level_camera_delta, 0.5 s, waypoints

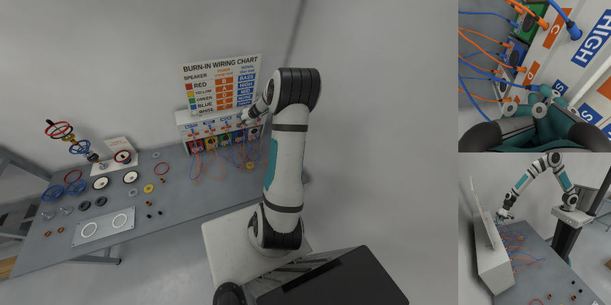R 90 664 764, -27 81 52, 19 -49 85, 39, tips 0 45 54, -14 7 63, 12 9 143, -15 14 143, 15 1 66. Base. Camera 918, 0 80 61, 100 0 0

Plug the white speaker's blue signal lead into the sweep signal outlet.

R501498503502493493509t500495515i520490461m510515506r499501500l481504453 B500500500
